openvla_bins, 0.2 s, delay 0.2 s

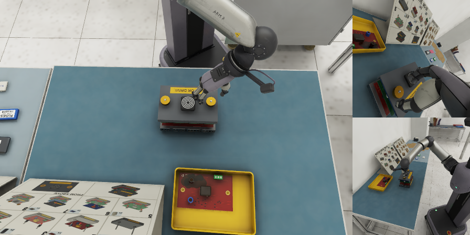R 98 -57 686, 5 36 93, -96 27 -5, 50, tips 12 9 104, 20 71 105, 5 71 105, -8 34 55. Base. Camera 775, -5 -36 -93

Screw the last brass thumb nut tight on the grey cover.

128 112 113 125 105 70 158 128 128 128 128 128 128 128 128 128 128 128 128 128 128 128
